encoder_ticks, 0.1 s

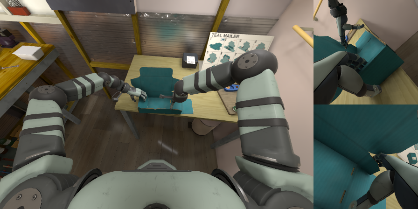R joints 112 10 39 102 44 20 18, 527 -105 916, -4 12 -99, 95 -30 -8, 81, tips 13 -32 88, 18 110 90, 3 111 91, -11 111 88. L joints 89 33 64 71 27 -40 -124, 539 114 909, 0 -16 -99, -1 99 -16, 52, tips 13 -8 105, 18 -72 105, 3 -72 105, -10 -71 102. Torso joints 805. Base. Head 0 58. Camera 122 0 1524, 53 0 -85, 0 -100 0
3324,2159,2489,3210,2548,2277,2251,81,13,-32,88,18,110,90,3,111,91,-11,111,88,3057,2428,2775,2854,2360,1598,632,52,13,-8,105,18,-72,105,3,-72,105,-10,-71,102,805,0,0,2048,2048,2707

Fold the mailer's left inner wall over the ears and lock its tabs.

3316,2151,2484,3212,2550,2302,2257,81,12,-25,94,19,108,91,3,111,91,-11,111,88,3060,2416,2774,2852,2385,1618,633,50,13,-8,105,18,-70,105,3,-69,106,-10,-71,102,803,0,0,2048,2049,2707
